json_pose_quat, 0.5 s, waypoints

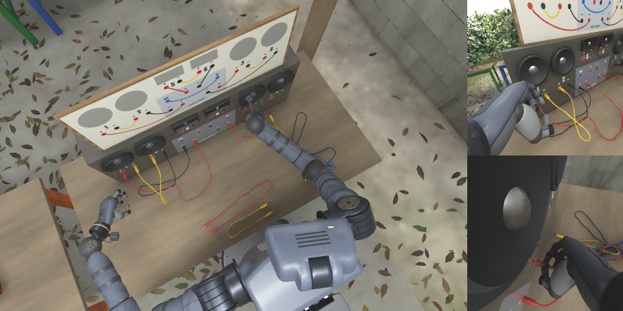R 636 -195 114, 50 33 -80, 1 -93 -38, 0, tips 16 37 107, 18 56 109, 7 45 63, -11 43 56, -22 42 51. L 506 418 205, 15 -57 -81, -93 20 -31, 12, tips 17 -28 106, 17 -66 108, 7 -44 74, -10 -40 66, -21 -39 60. Base. Camera 171 118 1355, 25 -13 -96, -47 -88 0
{"right": {"position": [0.636, -0.195, 0.114], "rotation": [0.186, -0.947, 0.047, -0.256], "gripper": 0.000, "thumb": [0.016, 0.037, 0.107], "index": [0.018, 0.056, 0.109], "middle": [0.007, 0.045, 0.063], "ring": [-0.011, 0.043, 0.056], "little": [-0.022, 0.042, 0.051]}, "left": {"position": [0.506, 0.418, 0.205], "rotation": [0.115, 0.565, -0.764, 0.288], "gripper": 0.012, "thumb": [0.017, -0.028, 0.106], "index": [0.017, -0.066, 0.108], "middle": [0.007, -0.044, 0.074], "ring": [-0.010, -0.040, 0.066], "little": [-0.021, -0.039, 0.060]}, "base": [0.000, 0.000, 0.000]}

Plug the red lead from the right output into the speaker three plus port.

{"right": {"position": [0.648, -0.194, 0.118], "rotation": [0.173, -0.940, 0.079, -0.285], "thumb": [0.023, 0.067, 0.082], "index": [0.026, 0.028, 0.082], "ring": [-0.010, 0.043, 0.056], "little": [-0.021, 0.041, 0.051]}, "left": {"gripper": 0.011, "thumb": [0.017, -0.028, 0.107], "little": [-0.021, -0.039, 0.059]}}
